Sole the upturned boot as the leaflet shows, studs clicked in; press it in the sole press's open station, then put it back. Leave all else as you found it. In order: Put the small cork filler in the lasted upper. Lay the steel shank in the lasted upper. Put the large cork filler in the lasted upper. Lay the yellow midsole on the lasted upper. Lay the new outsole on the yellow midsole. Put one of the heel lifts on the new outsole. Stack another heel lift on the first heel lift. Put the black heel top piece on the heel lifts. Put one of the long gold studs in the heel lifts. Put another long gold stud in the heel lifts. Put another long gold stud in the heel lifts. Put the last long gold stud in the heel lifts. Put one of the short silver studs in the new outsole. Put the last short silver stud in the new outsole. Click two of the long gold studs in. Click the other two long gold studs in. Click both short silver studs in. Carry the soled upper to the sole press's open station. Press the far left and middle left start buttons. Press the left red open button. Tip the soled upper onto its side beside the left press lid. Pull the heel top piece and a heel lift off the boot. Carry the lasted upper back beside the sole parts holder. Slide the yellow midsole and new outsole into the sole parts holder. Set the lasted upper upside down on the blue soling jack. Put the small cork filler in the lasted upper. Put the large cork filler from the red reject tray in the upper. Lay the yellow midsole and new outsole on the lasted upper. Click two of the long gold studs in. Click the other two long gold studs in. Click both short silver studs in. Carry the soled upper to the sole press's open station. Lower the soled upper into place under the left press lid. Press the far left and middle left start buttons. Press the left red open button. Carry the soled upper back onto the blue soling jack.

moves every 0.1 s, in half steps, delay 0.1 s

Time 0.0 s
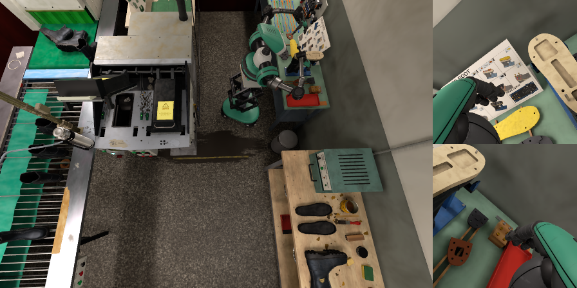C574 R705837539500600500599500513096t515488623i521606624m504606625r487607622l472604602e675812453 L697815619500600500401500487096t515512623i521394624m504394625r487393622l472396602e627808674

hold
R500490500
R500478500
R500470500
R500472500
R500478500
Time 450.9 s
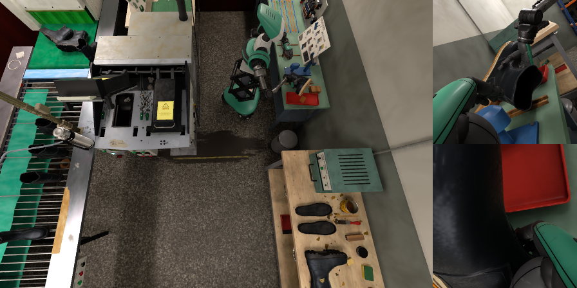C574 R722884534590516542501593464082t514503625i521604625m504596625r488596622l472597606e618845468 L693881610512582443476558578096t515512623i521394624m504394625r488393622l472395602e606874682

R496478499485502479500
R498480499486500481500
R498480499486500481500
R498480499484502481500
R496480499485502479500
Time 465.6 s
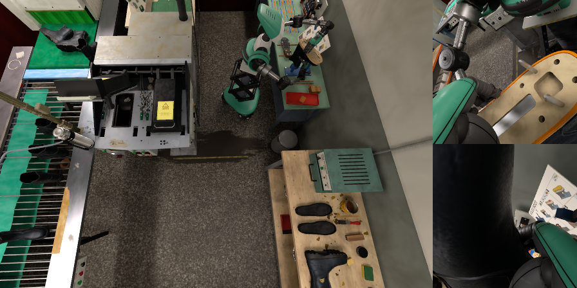C574 R721842585453453575586498552096t516486622i521606624m504606626r487606622l472604602e657835494 L721823582509599490587497549080t516499625i521403626m504406625r488402622l472407607e699813655

Rt499503501i499500500
hold
hold
Rt499501500
Lt499445489i500525502r501510501
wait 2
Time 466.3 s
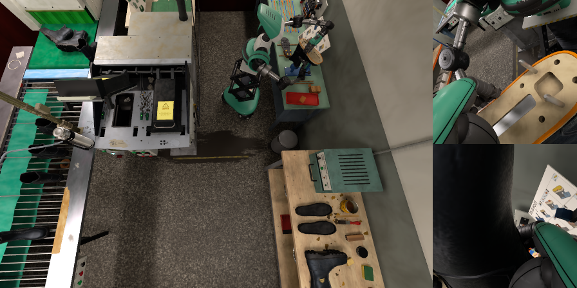C574 R721842585453453575586498552096t515488623i521606624m504606626r488607622l472604602e657835494 L721823582509599490587497549080t516499625i521403627m504406625r488402622l472406607e699813655

hold
hold
hold
hold
hold
hold
hold
hold
hold
hold
hold
hold
hold
hold
hold
hold
hold
hold
hold
Li500524502
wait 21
Lt499445489i499523502r500512501
hold
hold
hold
hold
hold
hold
hold
hold
hold
R505502493
R512508485
R517514479
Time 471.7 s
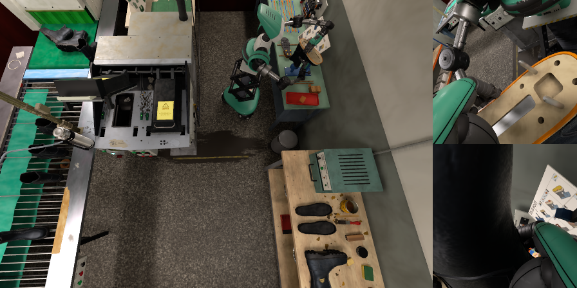C574 R721842584453453575586498552096t515488623i521606624m504606626r488607622l472604602e657835495 L721823582509599490587497549080t514499625i520403626m504405625r488402622l472406607e699813655

R517518472
R520520467
R521522463
R522522461
R521524459
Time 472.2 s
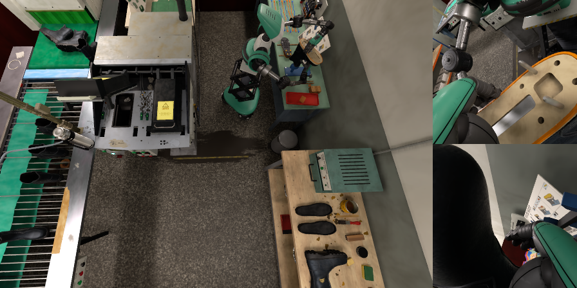C574 R727847577453453575586498552096t515488623i521606624m504606626r488607622l472604602e658838498 L721823582509599490587497549080t514499625i520403626m504405625r488402622l472406607e699813655

R521524459
R519524458498502499500
R504520457496508499500
R490518455493514497500
R474512457491518496500
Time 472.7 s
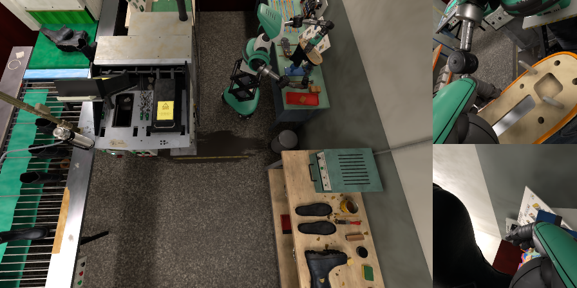C574 R732854566455454577587498550096t515488623i521606624m504606626r488607622l472604602e659842501 L721823582509599490587497549080t514499625i520403626m504405625r488402622l472406607e699813655

R466508461489520496500 Li500522502
R462506466487522495500
R462504466487522495500
R462504466487520495500e450476441 L500492504500492500500
R462506466489520496500 L502492505498484499500
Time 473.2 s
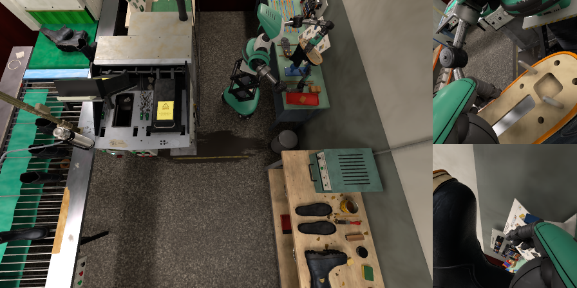C574 R726857556469464588594499533096t515488623i521606624m504606626r488607622l472604602e647837483 L721823582509599490587497549080t514499625i521403626m504405625r488401622l472406607e699813655

R464504471489518496500 L503490508499478497500
R471504476491516496500 L503490508499478497500
R482500486 L503490508498478499500
R491500494 L506492507498478499500
R497500501498500499500 L506492507498478499500e494492521
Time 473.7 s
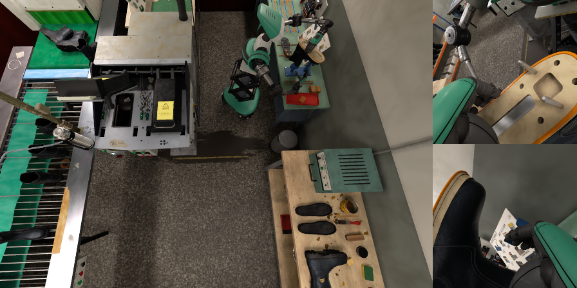C574 R719859549481472594598498519096t515488623i521606624m504606626r488607622l472604602e636834473 L723823584511599491577497564080t514499625i521403626m504405625r488401622l472406607e698814659

L505490509498478499500
L503490508498478499500
L503490508499478497500
L503492508499478497500
L503490508498478499500
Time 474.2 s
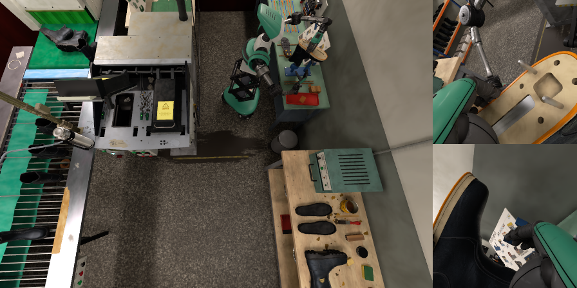C574 R719859550481473594598498519096t515488623i521606624m504606626r488607622l472604602e636834472 L725823585513599493563498578080t514499625i521403626m504405625r488401622l472406607e696814665

L504490506498480499500t501446489i500521502
L504490506498480499500
L504490506499478497500
L504490506499478497500
L503490508499478497500
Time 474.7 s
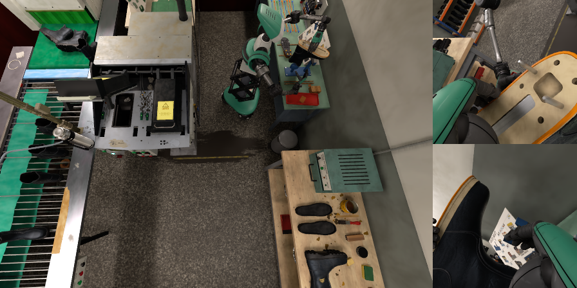C574 R719859550481473594598498519096t515488623i521606624m504606626r488607622l472604602e636834472 L727823587515599494547498588080t514499625i521403626m504405625r488401622l472406607e694814670

R498498499 L503490508498478499500
L503490508498478499500
L504490506498478499500
L504492506499478497500e488490519
L504490506499478497500
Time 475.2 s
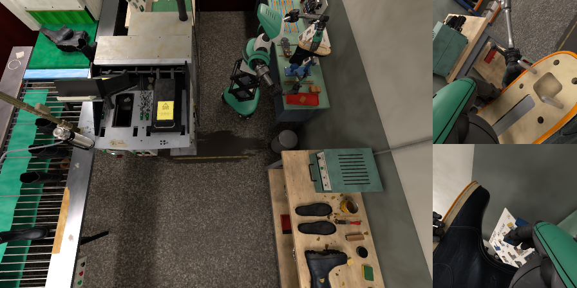C574 R719859549481473594598498519096t515488623i521606624m504606626r488607622l472604602e636834472 L728822589516599496528499596080t514499625i521403626m504405625r488401622l472406607e692814674

L504490506499478497500
L503492508498478499500
L504492506498478499500
L504490506499480497500
L504490506499480497500
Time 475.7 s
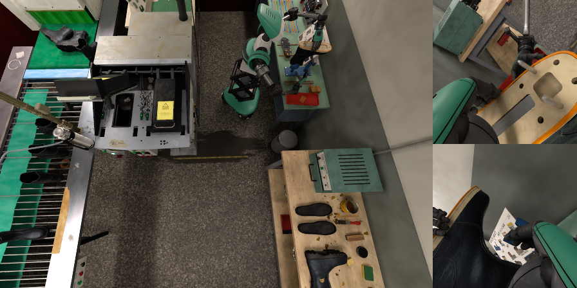C574 R719859550481473594598498519096t515488623i521606624m504606626r488607622l472604602e636834473 L730822590517599499509500600080t514499625i521403626m504405625r488401622l472406607e689813678

L502490505499482497500
hold
hold
L497492501500500500500
hold
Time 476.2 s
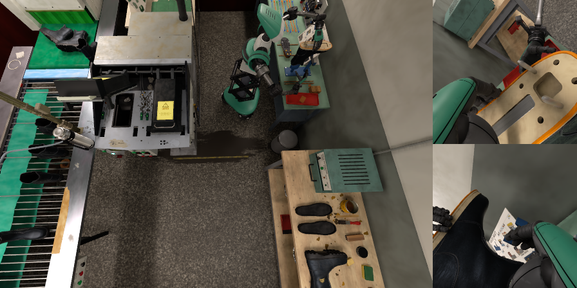C574 R719859550481473594598498519096t515488623i521606624m504606626r488607622l472604602e636834473 L732822591518598500497500600080t514499625i521403626m504405625r488401622l472406607e688813679

hold
L496490499
hold
hold
hold
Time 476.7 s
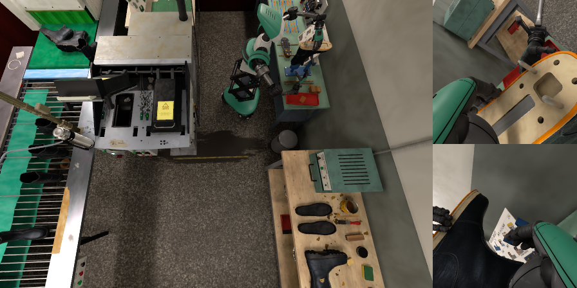C574 R719859549481473594598498519096t515488623i521606624m504606626r488607622l472604602e636834473 L732822591518598500497500600080t514499625i521403626m504405625r488401622l472406607e688812679

hold
hold
Lt501446489i501520502r500513502
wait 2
L495502502499500497500
L495518502r500512501
L495528502499500497500
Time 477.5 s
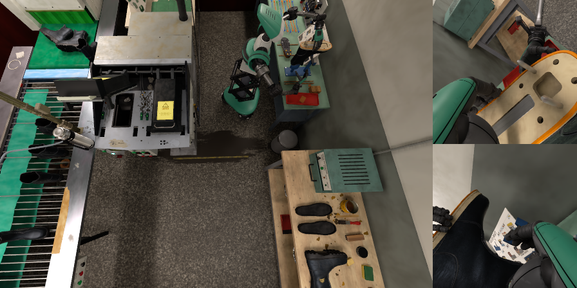C574 R719859549481473594598498519096t515488623i521606624m504606626r488607622l472604602e636834473 L731823591518598500497500600080t514499625i521403626m504405625r488401622l472406607e688813679

L495530502498500495500
L497532503
L497536501
L496538500
L496540499
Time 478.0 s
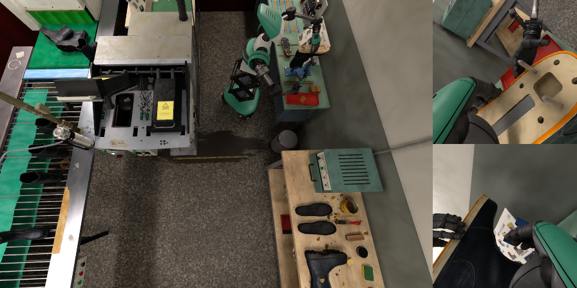C574 R719859549481473594598498519096t515488623i521606624m504606626r488607622l472604602e636834473 L731833592521598499497501600080t514499625i521403626m505405625r488401622l472406607e686817683

L496538500e491506512
L497538501
L497536501
L496536499
L497528501
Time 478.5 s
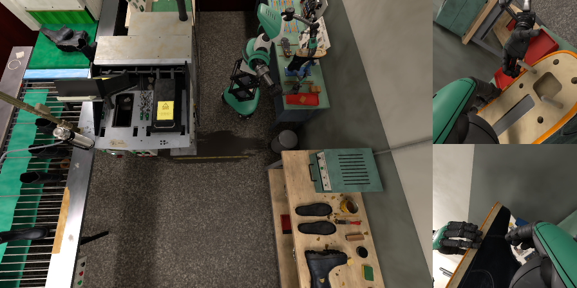C574 R719859549481473594598498519096t515488623i521606624m504606626r488607622l472604602e636834472 L731845592520598499497502600080t514499625i521403626m505405625r488401622l472406607e684820686

L496520500
L497516501
L496514499
L498508499
hold
